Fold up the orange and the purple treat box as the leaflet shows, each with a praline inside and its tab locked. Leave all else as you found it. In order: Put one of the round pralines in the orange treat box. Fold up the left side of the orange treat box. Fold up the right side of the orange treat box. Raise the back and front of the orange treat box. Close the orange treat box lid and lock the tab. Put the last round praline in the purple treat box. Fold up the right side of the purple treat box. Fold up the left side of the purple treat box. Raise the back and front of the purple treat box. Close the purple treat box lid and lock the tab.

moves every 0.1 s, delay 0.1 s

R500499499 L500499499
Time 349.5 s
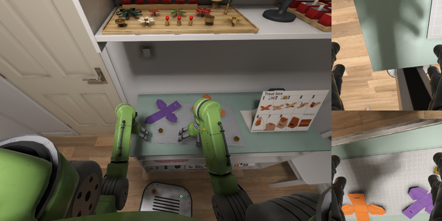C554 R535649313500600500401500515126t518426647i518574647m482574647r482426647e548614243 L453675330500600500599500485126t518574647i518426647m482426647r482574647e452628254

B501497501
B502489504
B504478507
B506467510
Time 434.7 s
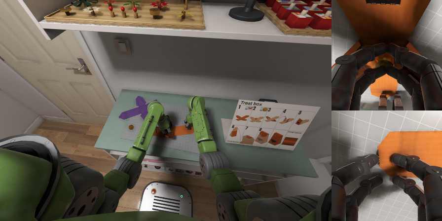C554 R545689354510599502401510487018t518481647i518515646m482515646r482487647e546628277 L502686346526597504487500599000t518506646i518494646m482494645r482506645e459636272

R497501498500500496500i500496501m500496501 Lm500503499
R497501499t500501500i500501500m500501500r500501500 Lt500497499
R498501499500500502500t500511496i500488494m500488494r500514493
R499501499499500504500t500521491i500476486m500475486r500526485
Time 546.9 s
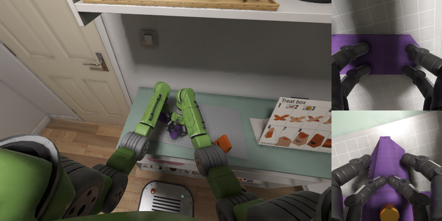C554 R515671334485594469409500542040t518472648i518529647m482508647r482492647e540618279 L494675366500600501411500545051t518534647i518467646m482467647r482533647e467621294

hold
Rm500501499r500501499
Ri500494500m500497500r500505500
R500499500m500497500 Lt500499500
R500498500501500499500i500494500r500504500
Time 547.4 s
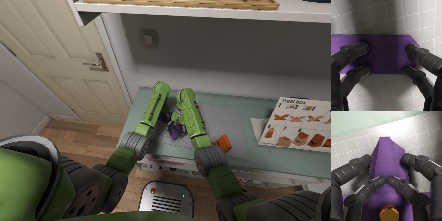C554 R515671334486594469409500542039t518472648i518528647m482507647r482492647e540619279 L494675366500600501411500545051t518534647i518467646m482467647r482533646e467621294

R500498499503500499500i500494500 Li500500501
R499499498505500498500i500494500
R499499498509500496500i500494500
R499499498511500494500i500494500
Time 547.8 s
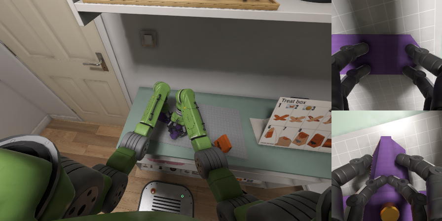C554 R515671334487595473409500542030t518473647i518520647m482507648r482493648e540620276 L494675366501600501411500545050t518533647i518467646m482467647r482533646e467621294

R499499498512500494500i500494500
R498499498512500495500i500494500
R499500498510500495500i500494500
R499501498508500496500i500494500
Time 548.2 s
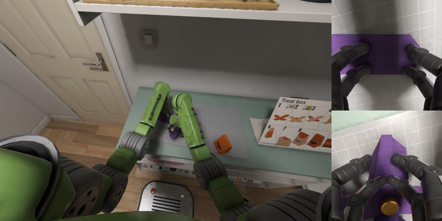C554 R514671334495599490409500542024t518473647i518513647m482507648r482493648e539625268 L494675367501600500411500545050t518533647i518467646m482467647r482533646e467621294

R499502498507500497500i500494500
R499502497506500497500t501502499i500496499r500504498
R499502497506500497500t501507498i500494497m500491496r500509496
R499501498505500497500t500509497i500492495m500488494r500513494
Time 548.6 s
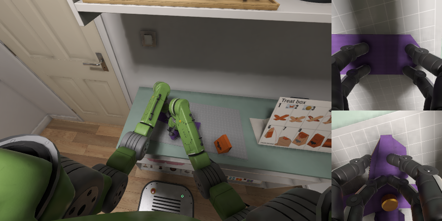C554 R514671334501600501409500542017t518474647i518507647m482507648r482494648e539629263 L494675367501600500411500545050t518533647i518467647m482467647r482533646e467621294

Rt500506498i500495497m500490495r500510495
R500500500501500500500t500504499m500490496r500511496 Li500499501
Rt500505499i500498500m500488495r500512495
Rt500506499i500497499m500486494r500514494
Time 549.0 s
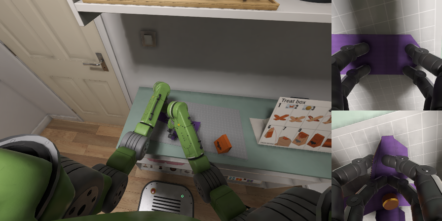C554 R514672334503600506409500542006t519478646i518501643m482506647r482495647e539630261 L494675367501600500411500545050t518533647i518467647m482467647r482533646e467621294

Rt500507498i500495498m500484493r500515493
Rt500508497i500494497m500482491r500517491
R499500499502500499500t500515494i500486491m500472483r500527483
R498501499504500498500t500523489i500478483m500462472r500537472
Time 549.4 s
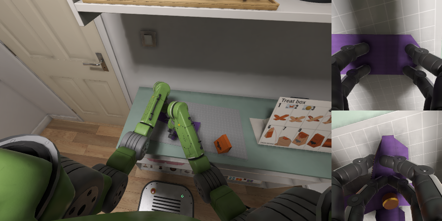C554 R514672334503600506409500542000t519480645i518496642m482506647r482495647e539630261 L494675367501600500411500545049t518533647i518468647m482467647r482533647e467621294

R498501498505501498500i500481485r500537472
Rt500522489i500480485m500461472r500538472 Li500498501
R499500499502500499500t499522490r500538473
Rt499519492i500482488m500464476r500535476 Li500497501
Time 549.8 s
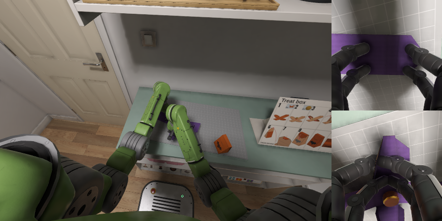C554 R514672333506599512410500543000t519483644i518494640m482506647r482496646e540632258 L494675367501600500411500545049t518533647i518468647m482467647r482533646e467621294

Rt499521490i500480485m500461473r500537473
Ri500479485
Rt500512496i500487492m500467479r500531479
Rt500509503i500509506m500502500r500495500
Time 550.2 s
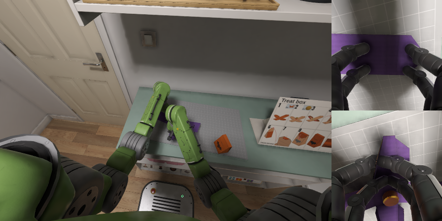C554 R514672333506599513409500542000t519483645i518494640m482506647r482497647e540632258 L494675367501600500411500545049t518533647i518468647m482467647r482533646e467621294

Ri500513507 Li500496501
Ri500514506
Ri500511505 Lr500500501
Rt500508499i500503503r500496501
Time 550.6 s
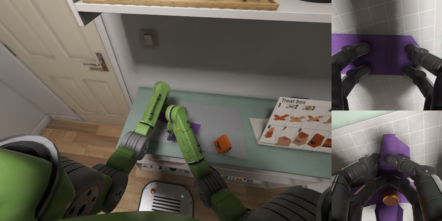C554 R514672333506599513409500542006t519484650i518506647m482508647r482494646e540632258 L494675367501600501411500545049t518533647i518468646m482467647r482533647e467621295

Rt500508500i500498502r500494502 Li500495501
Ri500495500r500493502
Rt499509499i500493499r500492503
Ri500494498r500492503 Li500495501
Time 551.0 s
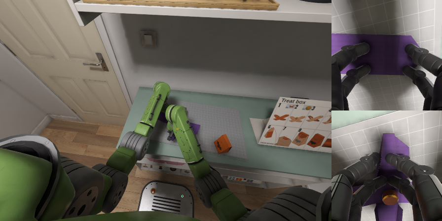C554 R514672333506599513409500542005t519484652i518505649m482508647r482492646e540632258 L494675367500600501411500545049t518533647i518468647m482467647r482533647e467621294

hold
hold
Li500494501
Rt500487499i500507500r500502499
Rt500486500r500504499 Lr500501500
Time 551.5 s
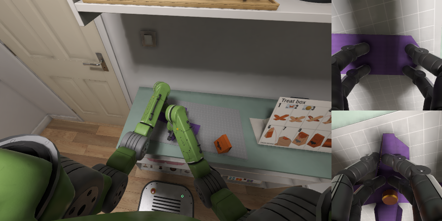C554 R514672333506599513409501542001t519484652i518500647m482508647r482491647e540632258 L494675367500600501411500545049t518533647i518468647m482467647r482533647e467621294

Rt500482500r500505498
Rt500483499i500507500r500502500 Li500494501r500501500
Rt499487497i500508500r500499500 Lr500501500
Rt499490496i500508500
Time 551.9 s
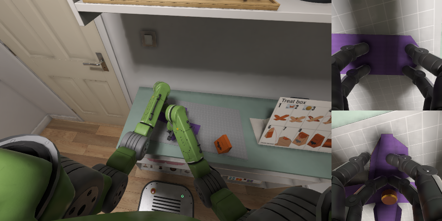C554 R514672333506599513409500542026t519465652i518507647m482508647r482493646e540632258 L494675367500600501411500545050t518533647i518467646m482467647r482532647e468621294

Rt499489496i500510501
Rt500492497i500511501 Lm500501500
Rt500496498i500511501
Ri500511500 Lr500502500
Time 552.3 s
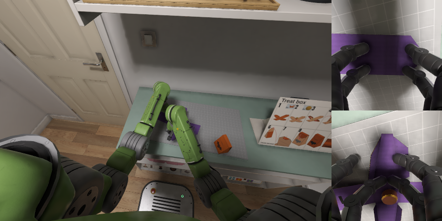C554 R514672333506599513409500542051t518451647i518518648m482508647r482492646e540632258 L494675367501600501411500545049t518533647i518467646m482467647r482532646e467621294

Ri500511500
Ri500511500
Ri500512500
Ri500510499
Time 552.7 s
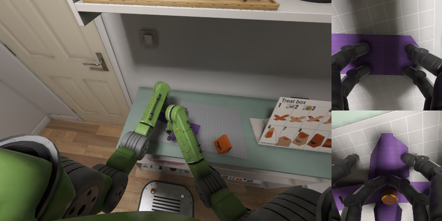C554 R514672333506599513409500542064t518451646i518531648m482508647r482492646e540632258 L494675367501600500411500545049t518533647i518467646m482467647r482533646e467621294

Ri500511499
Ri500511498 Li500493501
Ri500509499 Lt500501499
hold
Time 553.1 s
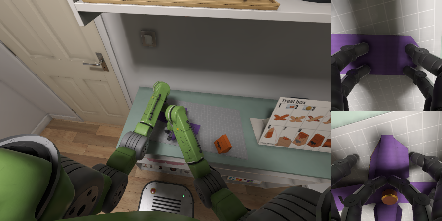C554 R514672333506599513409500542075t518451646i518542647m482508647r482492646e540632258 L494675367501600500411500545049t518533647i518467646m482467647r482533646e467621294

hold
Lt500500501
hold
Li500494502
Lr500500501
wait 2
R500496499504500498500
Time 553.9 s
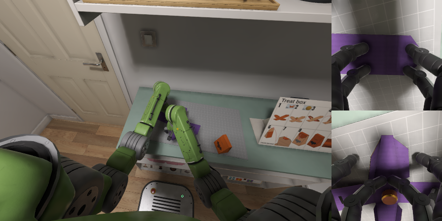C554 R514672333506599513409500542082t518451646i518549646m482508647r482492646e540632258 L494675367501600500411500545051t518533647i518467647m482467647r482533647e468621294

R500493499508500497500 Li500494501
R501499501506500497500
R502506503
R502508503 Lr500499500
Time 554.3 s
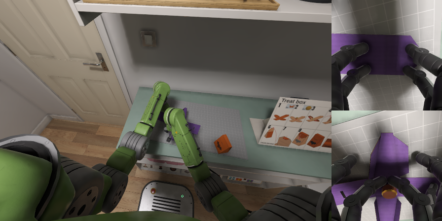C554 R514671334510598520409501542082t518451646i518549646m482508647r482492646e540633255 L494675367501600501411500545051t518533647i518467647m482467647r482533647e468621295

R501505502
R501503500 Li500495501
hold
hold
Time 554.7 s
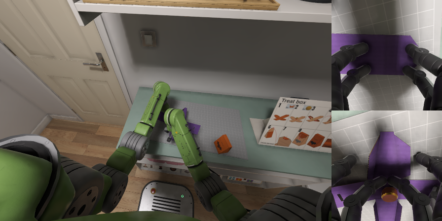C554 R515673335510598520409501542082t518451646i518549646m482508647r482492646e540634255 L494675367501600500411500545051t518533647i518466647m482467647r482533647e468621294

Lr500499499
Rt500512500i500490500
Rt500516500i500489500
Rt500515500i500489500 Lr500501500
Rt500513500i500491500 Li500495501
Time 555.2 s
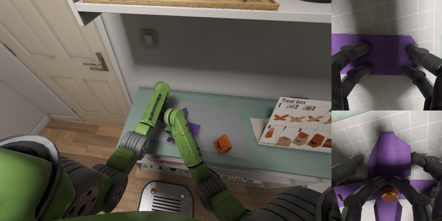C554 R515673335510598520409501542062t518463646i518541647m482508647r482492646e540634255 L494675367501600500411500545051t518533647i518467647m482467647r482532646e468621294

Rt500509500i500491499 Lt500499499
Ri500491499
hold
Rt500502500i500495500 Lm500499500
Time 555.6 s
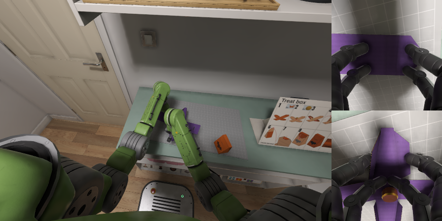C554 R515673335510598520409501542043t518473647i518533646m482508647r482492646e540634255 L494675367501600500411501545050t518532646i518467647m482468647r482533646e468621294

Rt500502500
Rt500502500 Lt500501501i500496501r500500501
Rt500502500
hold
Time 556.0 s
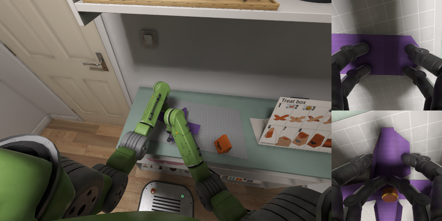C554 R515673335510598520409501542039t518475647i518529646m482508647r482492646e540634255 L494675367501600500411501545050t518533647i518467647m482467647r482533646e467621294

Rt500501500
Rt500499500
R500499500499500501500t500498500
R500498500493500504500t500497499
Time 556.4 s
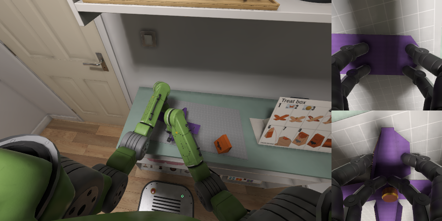C554 R515673335510598520409501542038t518474647i518529646m482508647r482492646e540634255 L494675367500600501411500545051t518533647i518467647m482467647r482533647e467621294

R500498500487500507500t500499500
R501497501484500508500t500501500
R501497501482500508500 Lr500501500
R501497501482500508500
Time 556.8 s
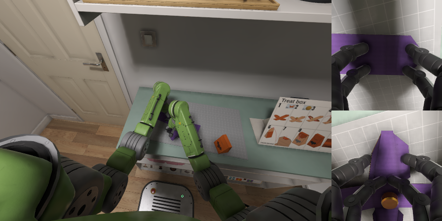C554 R515673334500600500409500542040t518473647i518529646m482508647r482492646e540630262 L494675367500600501411500545051t518533647i518467647m482467647r482533647e467621294

R501497502483500508500
R501498502483500508500
R501498501484500507500
R500498500490500505500m500500499 Lt500500499
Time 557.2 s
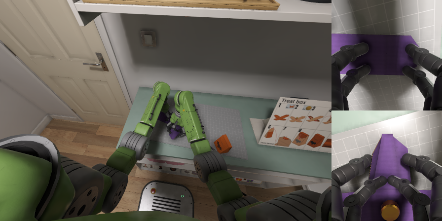C554 R515672334490597477409500542039t518474647i518529646m482508647r482492646e540622275 L494675367500600501411500545051t518533647i518467647m482467647r482533647e467621294

hold
hold
Rt500502499r500499501
hold
